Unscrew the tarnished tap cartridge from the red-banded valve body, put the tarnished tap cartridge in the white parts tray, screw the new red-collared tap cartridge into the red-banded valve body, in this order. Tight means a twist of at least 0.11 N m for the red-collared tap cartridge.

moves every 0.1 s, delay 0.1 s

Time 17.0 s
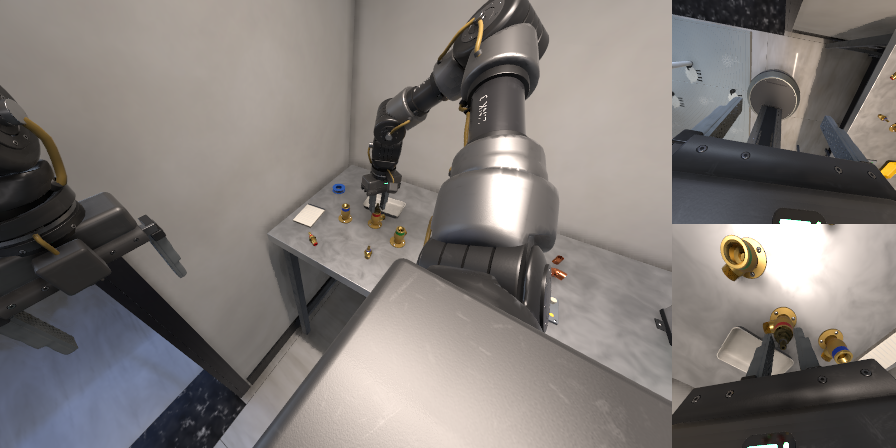C543 R535629399499600500402499482029e565515364 L438569285500600500562500578110e416480225

R500500500500557500500
R500500500500557500500
R500500500500557499500
R500500500500557500500
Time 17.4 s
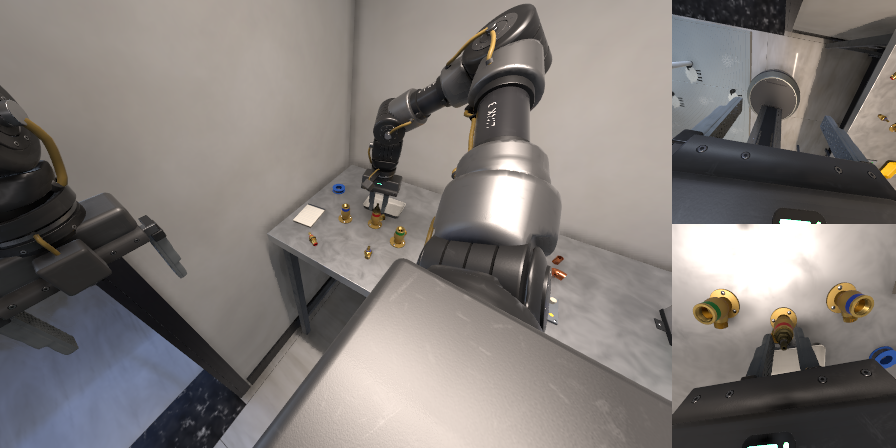C543 R535629400500600500419500559029e570520365 L438570285500600500562500578110e416480225

R500500499500557500500
R500499500500558500500
R500500500499558500500
R500500500499557500500
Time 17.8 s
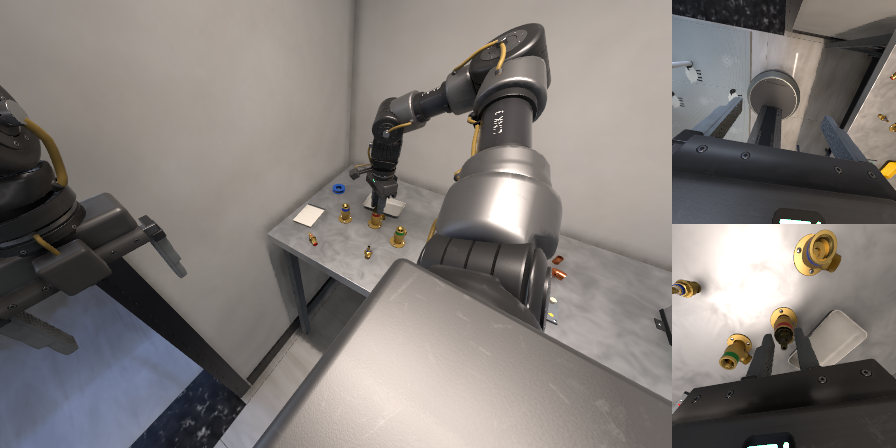C543 R535629400500600500487500599029e574526365 L438570285500600500562500578110e416480226

R500500499500557500500
R500500499500557500500
R500500499500543500500
R500500500500521500500
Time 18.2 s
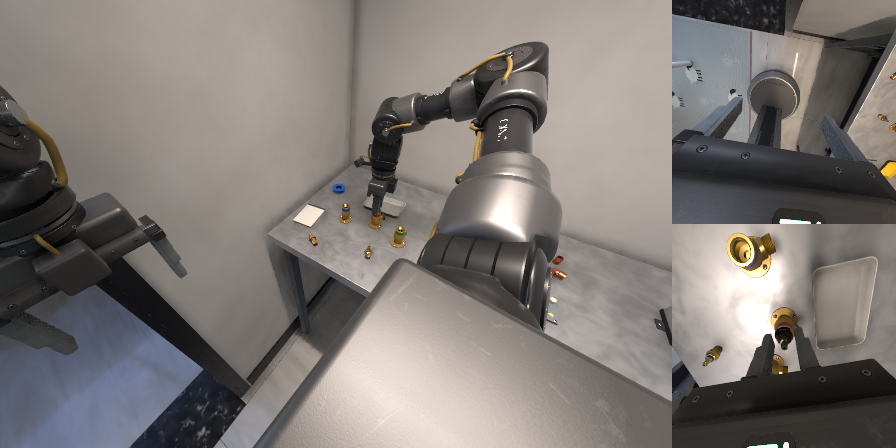C543 R535629399500600500557500582029e577530365 L438570285500600500562500578110e416480225

hold
hold
R500500499500500500471
hold
hold
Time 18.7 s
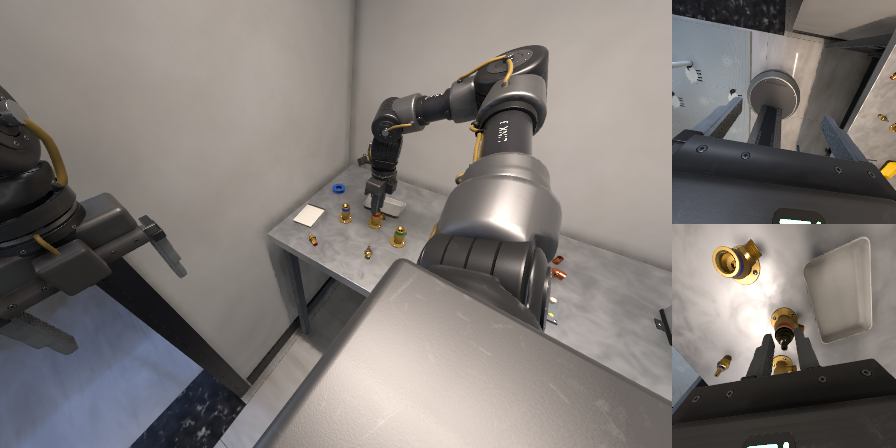C543 R535629400500600500561500579022e577531365 L438570285500600500562500578110e416480225

hold
hold
R500500499500486500500
R500500499500464500500e492488500
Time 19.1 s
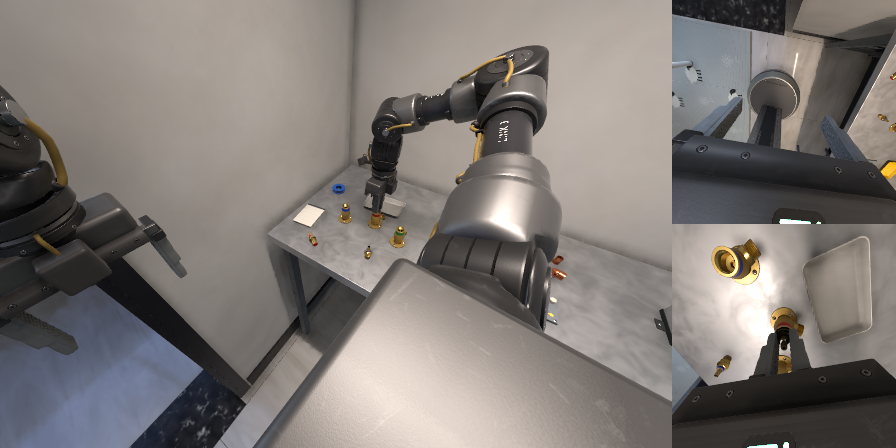C543 R535629400500600501560500580016e577530365 L438570285500600500562500578110e416480225

R500500499500449499500
R500500499500444499500
R500500500500443499500
R500500500500442500500
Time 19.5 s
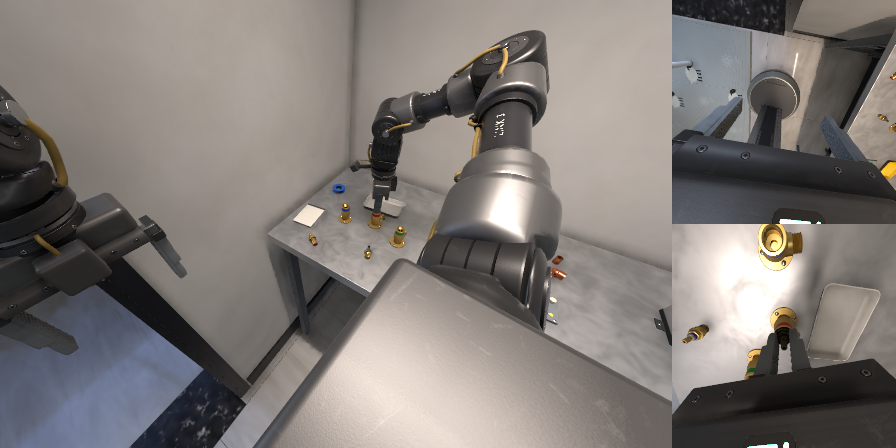C543 R535629400500600501494499600016e573524365 L438570285500600500562500578110e416480226

R500500500500442500500
R500500500500443500500
R500500500500443500500
R499500500500443500500
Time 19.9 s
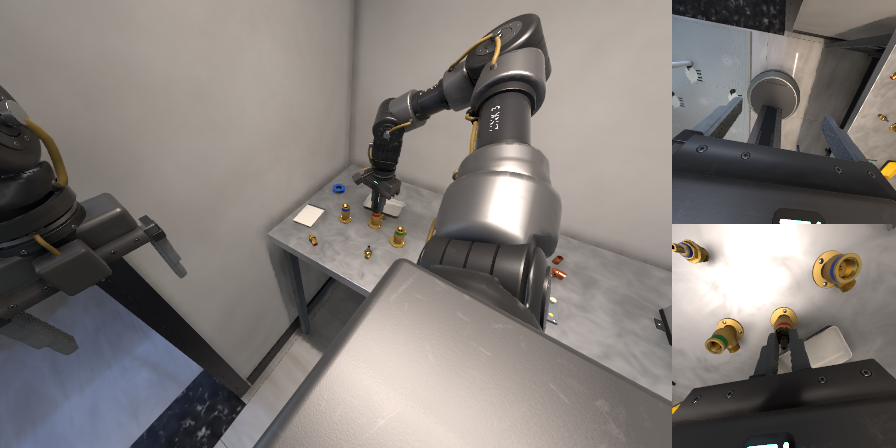C543 R535629400500600500424500565016e570520365 L438570285500600500562500578110e416480226

R499500500500443500500
R499500500500443500500
R499500500500443500500
R499500500500443500500
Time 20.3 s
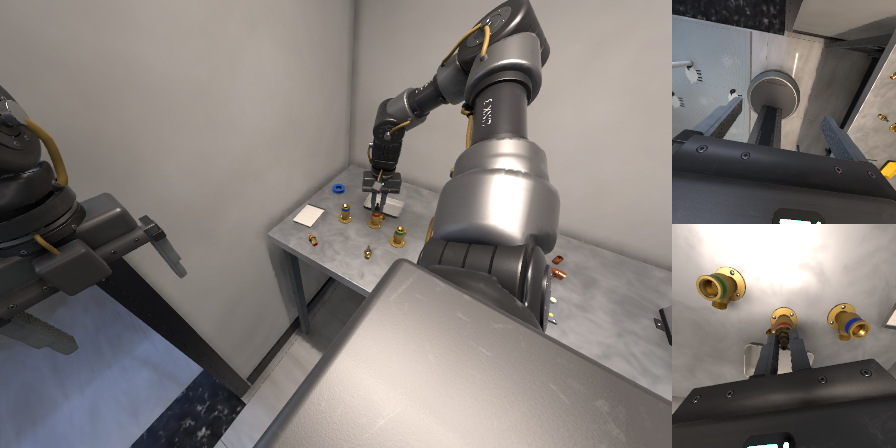C543 R535629400500600500401500490016e565515365 L438570285500600500562500578110e416480226

R499500500500443500500
R499500500500442500500
R499500500500442500500e482488499
R499500500500442500500
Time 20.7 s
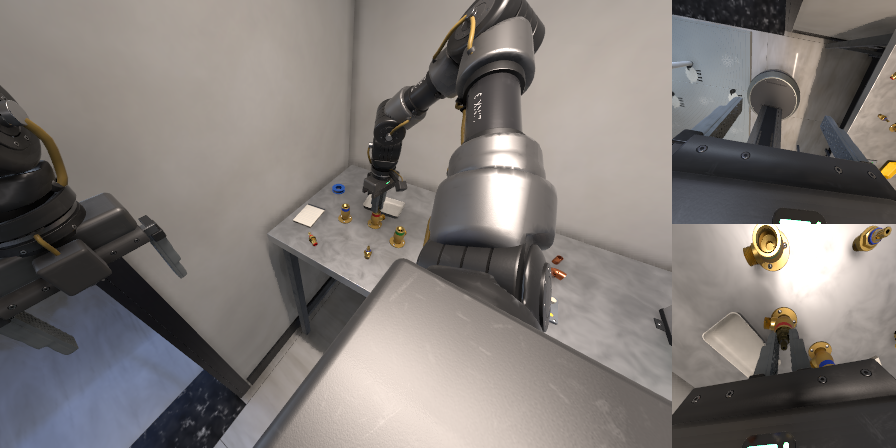C543 R535629400500600500439500421016e558511364 L438569285500600500562500578110e416480226

R499500500500443500500
R499500500500443500500
R499500500500443500500
R499500499500443500500
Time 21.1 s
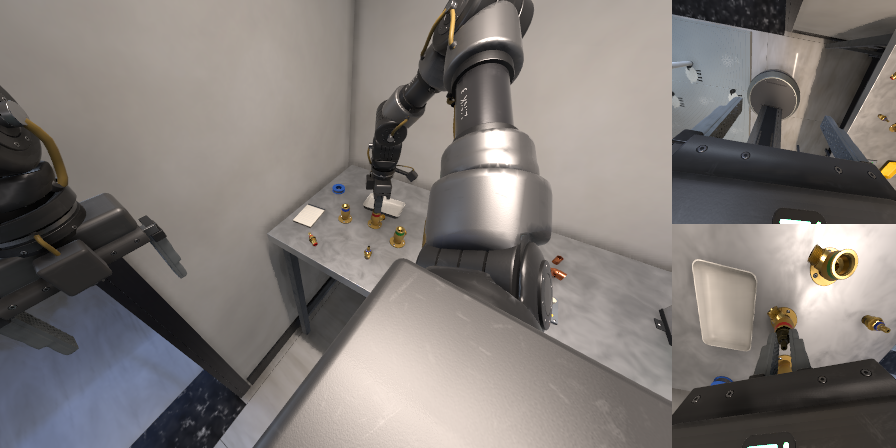C543 R535629400500600500514500401016e551508364 L438570285500600500562500578110e416480226

R499500499500443500500
R499500499500443500500
R499500499500445500500
R499500499500448500500e481496499
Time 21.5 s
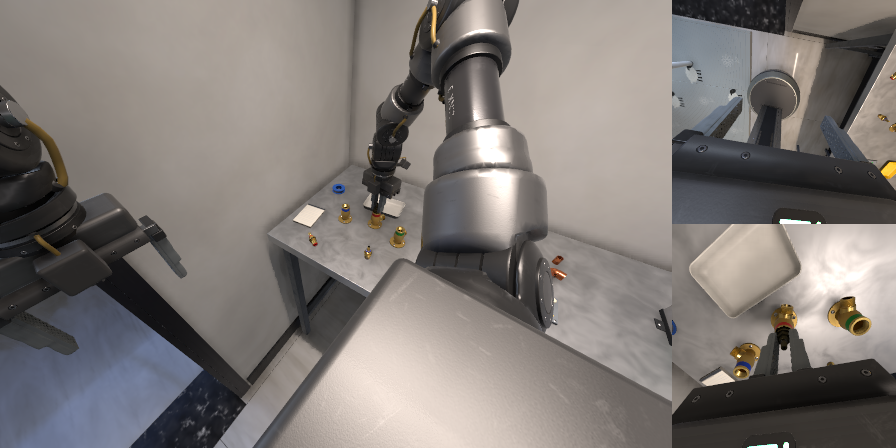C543 R535629400500600500581500442016e545506364 L438570285500600500562500578110e416480226

R499500499499457500500e471496499
R499500499499475500500
hold
R499500499500499500500
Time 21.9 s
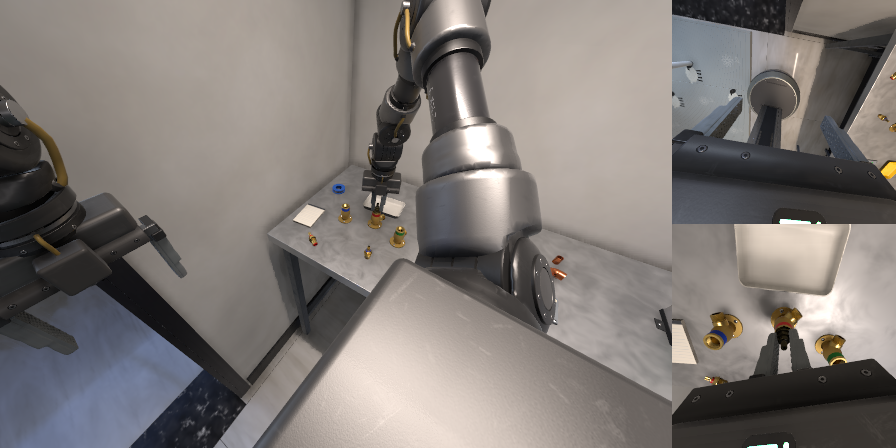C543 R535629400500600500599500487016e538505363 L438570285500600500562500578110e416480225

hold
R499500499500500500513
L499500499
hold
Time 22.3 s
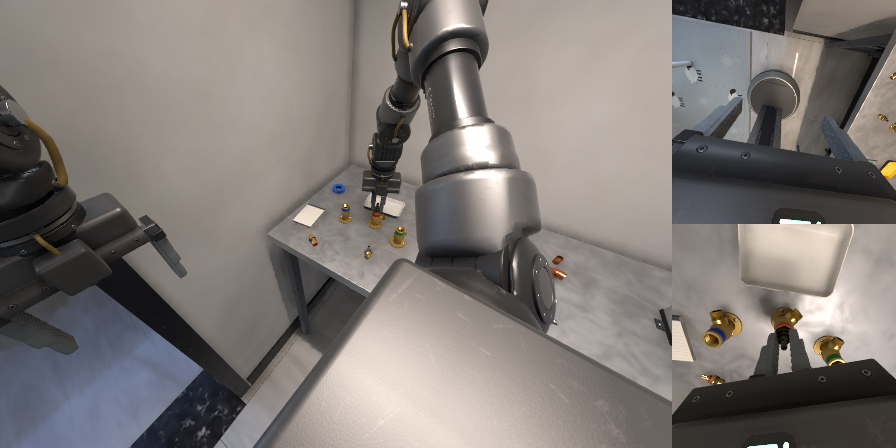C543 R535629400500600500599500488018e537505363 L438570285500600500562500578110e416480225

hold
R501500500500502500500
R501500500500517500500
R500500500500538500500e509501500
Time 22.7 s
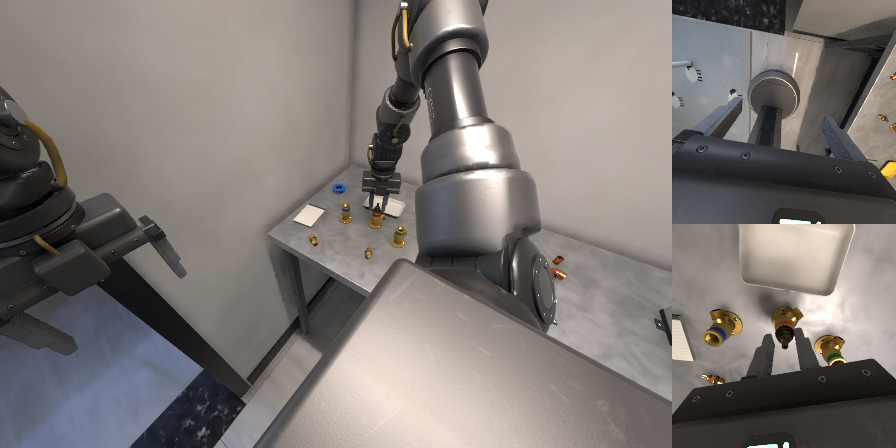C543 R535629399500600500599500485029e539505363 L438570285500600500562500578110e416480225

R500500500500552500500e521503501
R500499500500557500500e529505501
R500499500500557500500
R500500500500557500500
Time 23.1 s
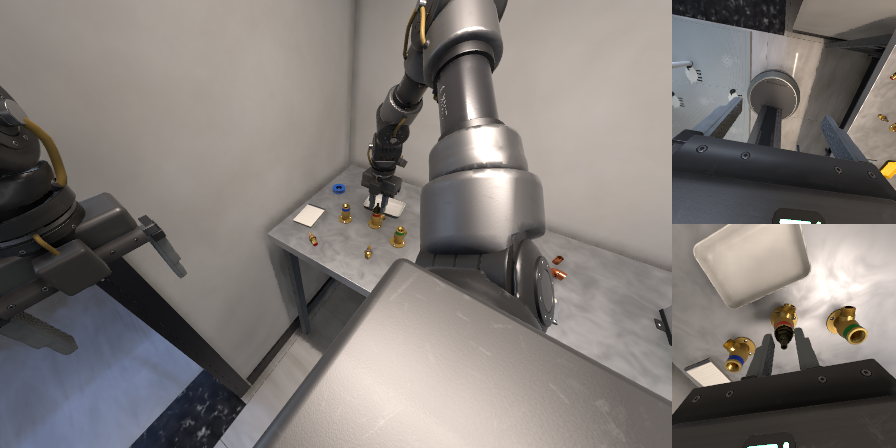C543 R535629399500600500564500423029e548507364 L438570285500600500562500578110e416480225

R500500500500557500500
R499500500500557500500
R500500500500557500500
R500500500500557500500
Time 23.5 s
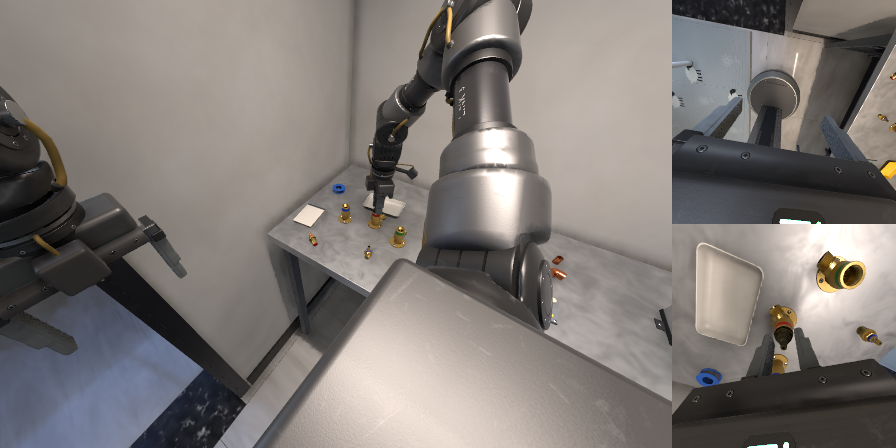C543 R535629400500600500489500401029e556510364 L438570285500600500562500578110e416480225

R500500500500557500500
R500499500500556499500
R500500499500557499500
R499500499500557500500e511508501
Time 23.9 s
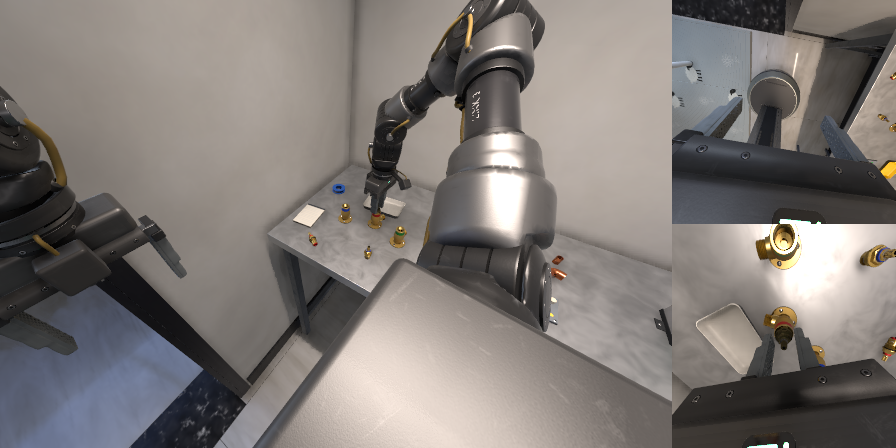C543 R535629400500600500421500438029e562513364 L438569285500600500562500578110e416480225

R500500499500557500500
R500499500500557500500
R500500500500557500500
R500500500500557500500
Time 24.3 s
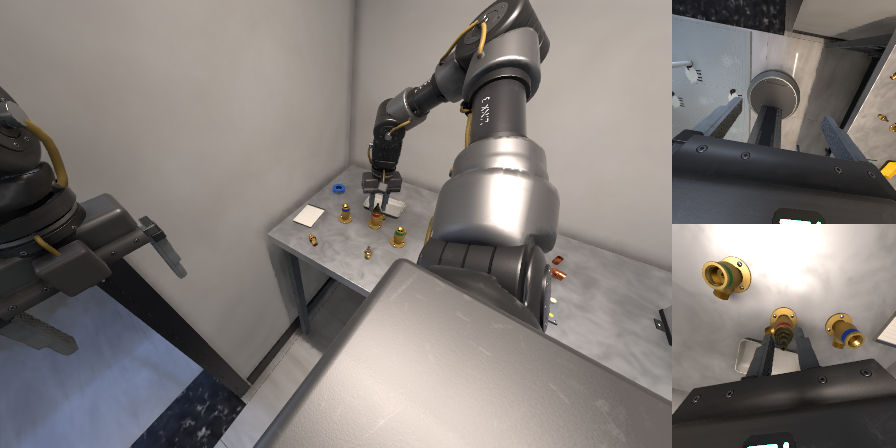C543 R535629400499600500401499514029e568518364 L438570285500600500562500578110e416480226

R500500500500557500500
R500500500500557500500
R500500500500557500500
R500500500500557499500
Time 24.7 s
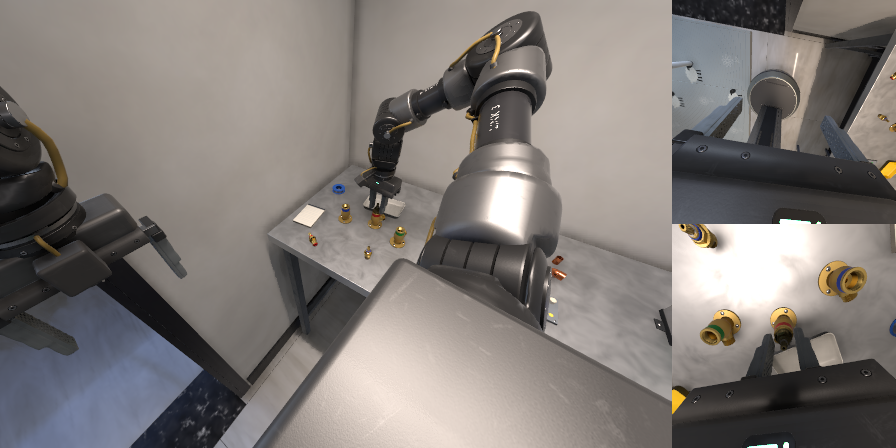C543 R535629400499600500441499581029e573523365 L438570285500600500562500578110e416480225

R500500500499557500500
R500500499499557500500
R500500499500557500500
R500500499500557500500
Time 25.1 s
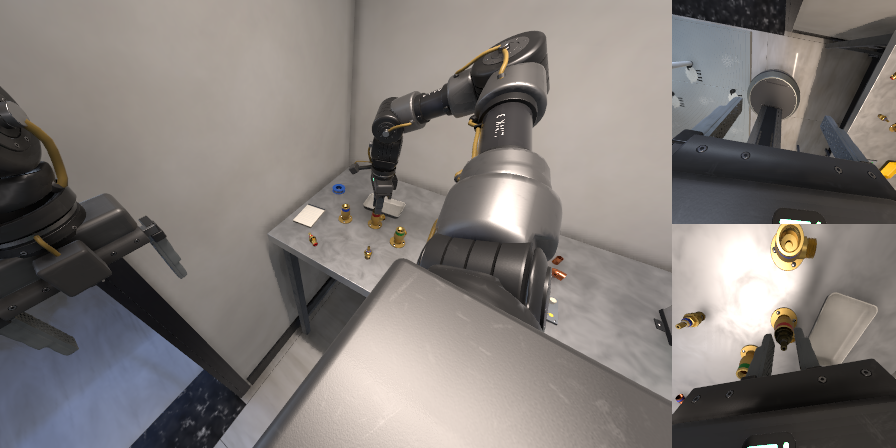C543 R535629399500600500528500596029e576528365 L438570285500600500562500578110e416480225

R500500500500541500500
R500500500500520500500
hold
hold
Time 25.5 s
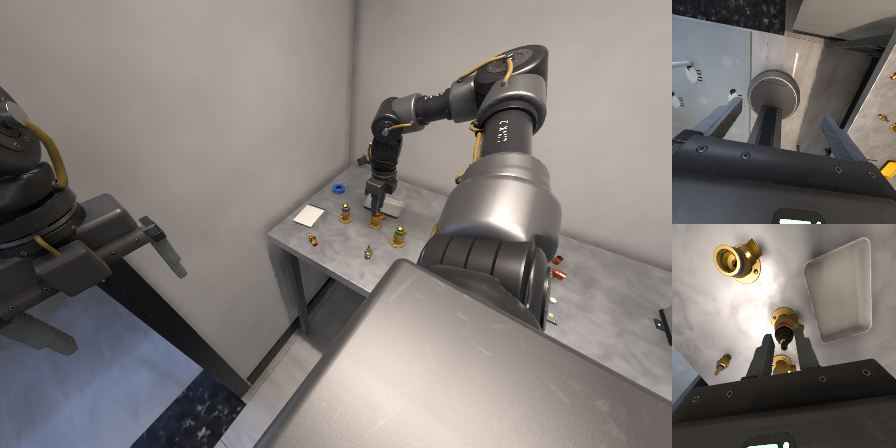C543 R535629400500600500561500579029e577530365 L438570285500600500562500578110e416480225

R500499499500499500471
hold
R500500500
hold
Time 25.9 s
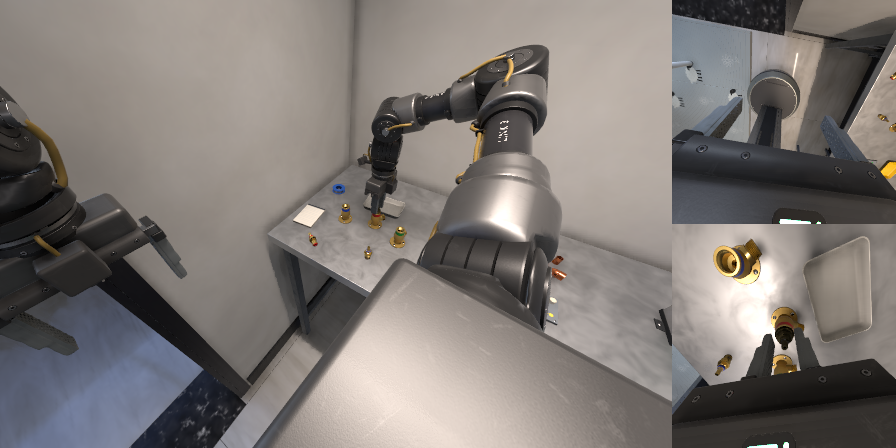C543 R535629400500600500561500579018e577530365 L438570285500600500562500578110e416480226

hold
hold
hold
R499500500500484500500
R499500500500462500500e492489500
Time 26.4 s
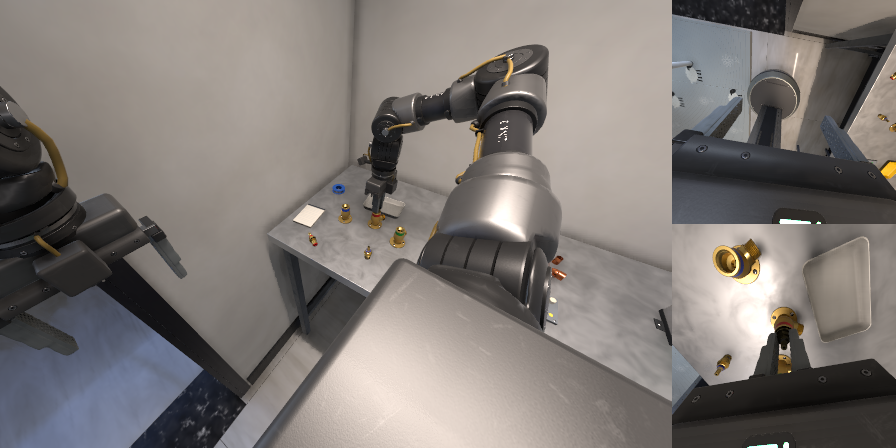C543 R535629400500600500548500587016e577530365 L438570285500600500562500578110e416480226

R499500500500448500500
R499500500500444500500
R500500500500443500500
R500500500500442500500
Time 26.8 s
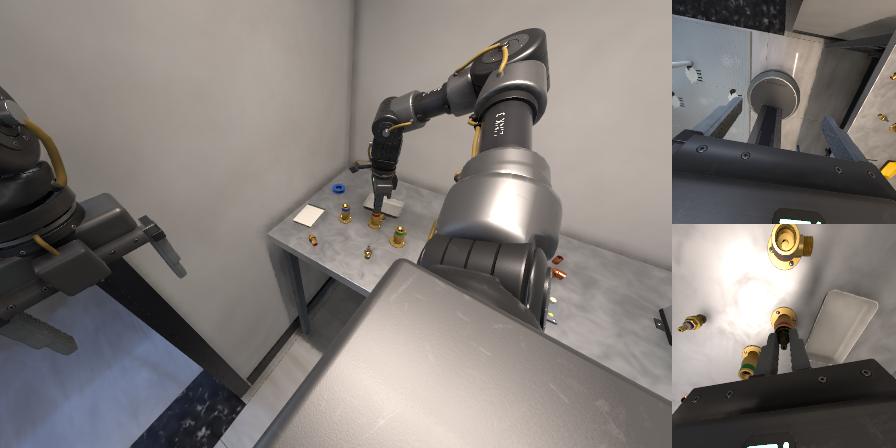C543 R535628400500600500482500598016e573524365 L438569285500600500562500578110e416480226

R499500500500442500500
R499500500500443500500
R499500500500443500500
R499500500501443500500
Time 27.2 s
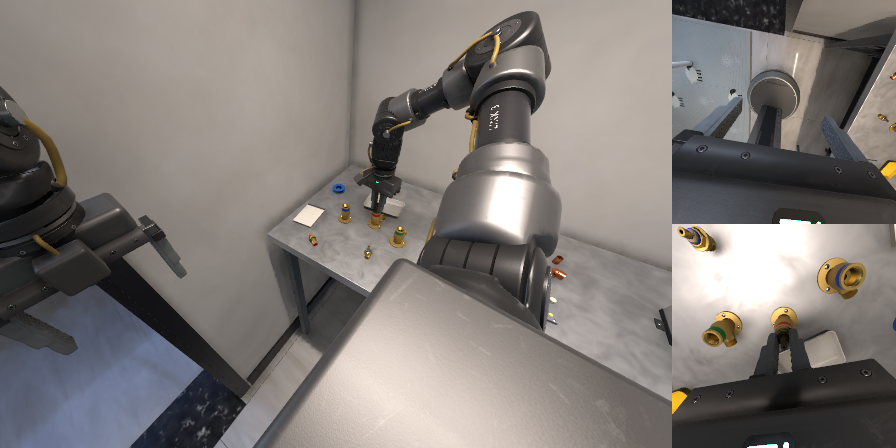C543 R535628400500600500411500546016e569520365 L438569285500600500562500578110e416480226

R499500500501443500500
R499500500500442500500
R499500500500442500500e485487499
R499500500500443500500
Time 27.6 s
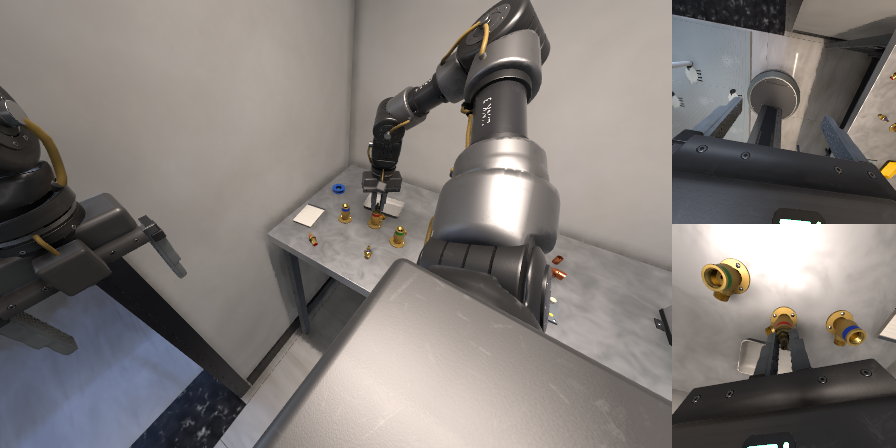C543 R535628400500600500403500478016e564515364 L438569285500600500562500578110e416480226

R499500500500443500500
R499500500500443500500
R499500500500443500500
R499500500500443500500
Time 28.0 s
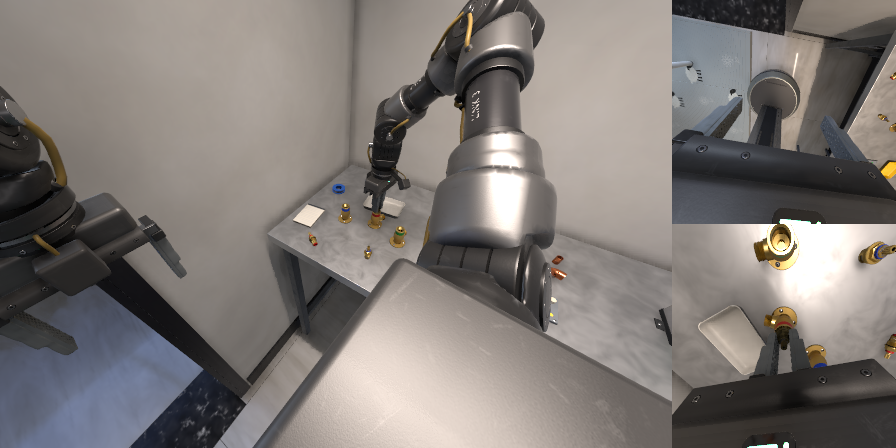C543 R535628400500600500449500414016e558511364 L438569285500600500562500578110e416480226

R499500500500443500500
R499500499500443500500e481491499
R499500499500443500500
R499500499500443500500
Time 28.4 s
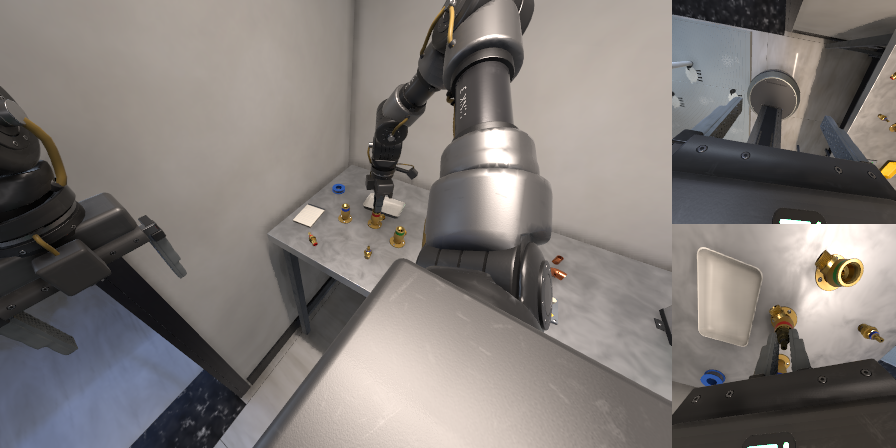C543 R535628400500600500526500403016e551507364 L438569285500600500562500578110e416480225

R499500499500443500500
R499500499500442500500
R499500499500445500500
R499500499500450500500e480497500
